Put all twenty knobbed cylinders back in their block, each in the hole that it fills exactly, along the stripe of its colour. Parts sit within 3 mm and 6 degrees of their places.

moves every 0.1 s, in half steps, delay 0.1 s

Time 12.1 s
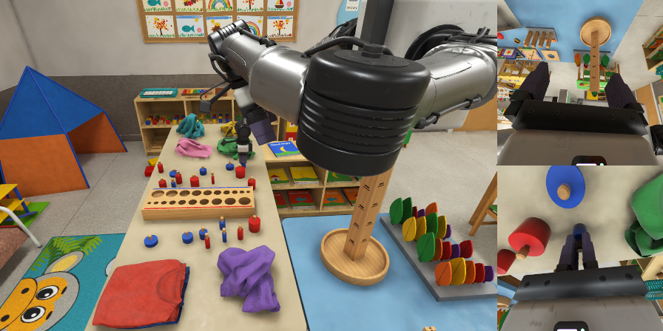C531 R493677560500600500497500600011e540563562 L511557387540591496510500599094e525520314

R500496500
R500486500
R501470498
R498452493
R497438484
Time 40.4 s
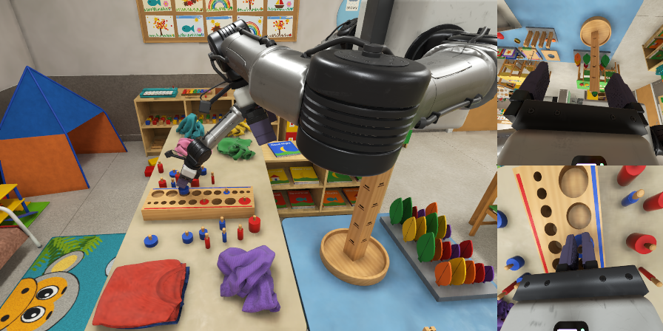C531 R429662486450587499496500600011e512574515 L511557387540591496510500599094e525519314

hold
hold
hold
R500504500
R500508500
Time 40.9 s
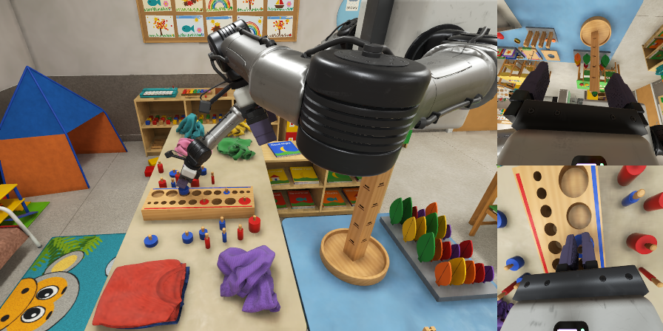C531 R429662486450587499496500600011e512575515 L511557387540591496510500599094e525520314

R500512500
R500514500
R500518500
R500524500
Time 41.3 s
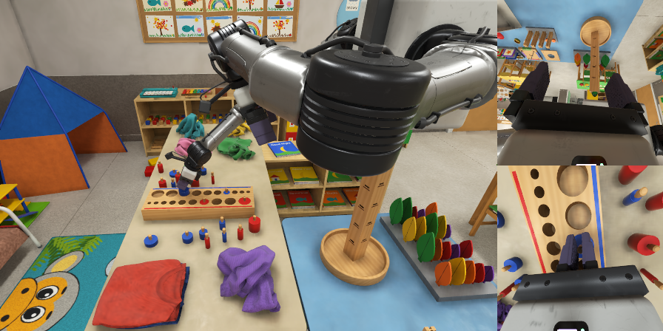C531 R429664486450587499497500600011e513576512 L511557387540591496510500599094e525519314

R502530501
R500532500500502500510
R498514499499502502508
hold
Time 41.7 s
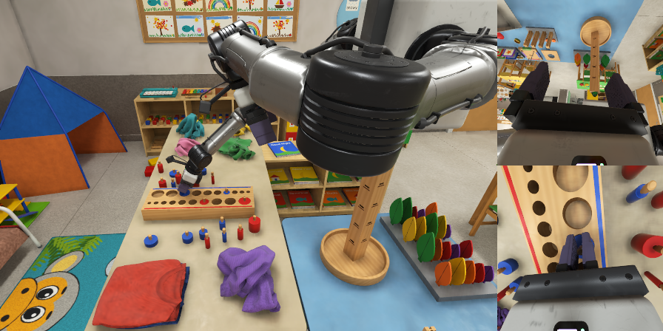C531 R429668486450587498497500600011e513578508 L511557386540591496510500599094e525520314

hold
R498500499
hold
R500498500501500498507
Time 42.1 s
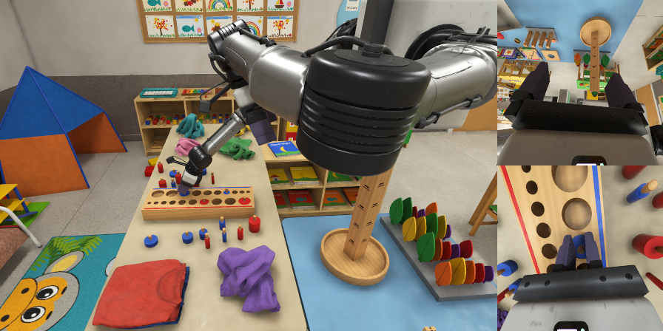C531 R429669486450586498497500600019e514579507 L511557387540591496510500599094e525519314

R500486500
R501472504
R516466522498510493500
R533466542494520485500
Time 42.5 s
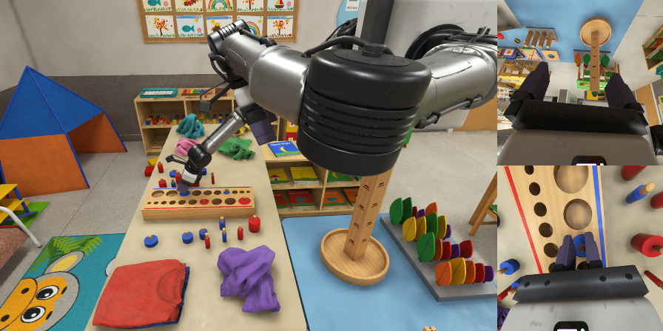C531 R429666486450587499497500600021e513577510 L511557386540591496510500599094e525519314

R549472564493524483500e515472591
R560482581493526483500e523472596
R570492590494526481500
R575496594494526481500
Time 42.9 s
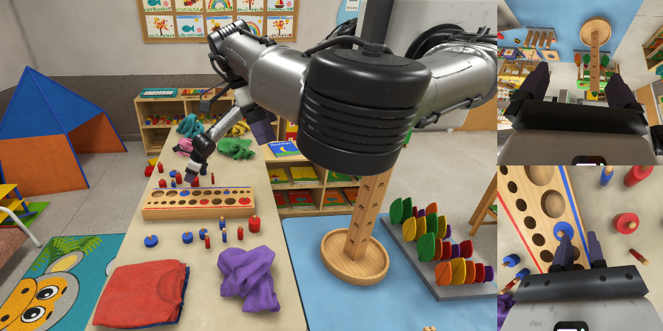C531 R438660497459591502513503599026e516572528 L511557387540591496510500599094e525519314

R575500594494526481500
R574502596494526481500
R573502593494526481500
R573500593493526483500
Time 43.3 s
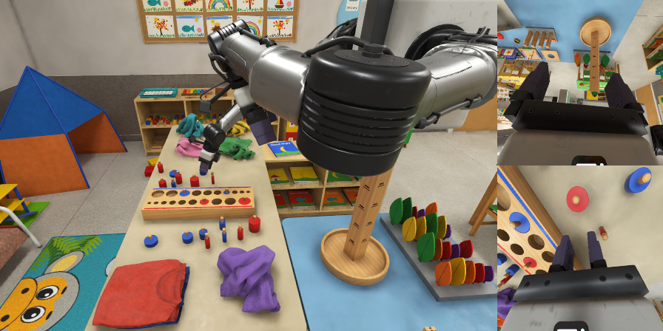C531 R453660517472596504531505595026e525568545 L511557387540591496510500599094e525520314

R571502592493526483500e542476558
R568502587494526481500e539478548
R561500577494526481500e531478540
R554502566494524481500e528486530
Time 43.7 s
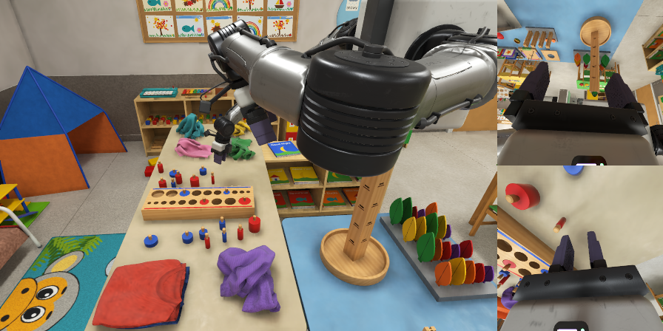C531 R467660535485599504549504587026e534564557 L511557387540591496510500599094e525520314

R542502552494524481500
R532500538493524483500
R520498523495516490500
R512500516
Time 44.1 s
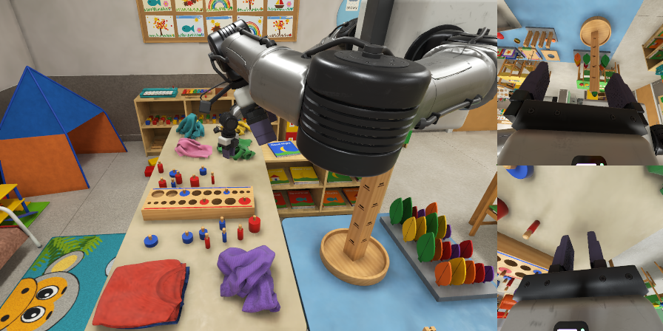C531 R477660546498600500564501577026e538562562 L511557387540591496510500599094e525520314

hold
hold
R500500500
hold
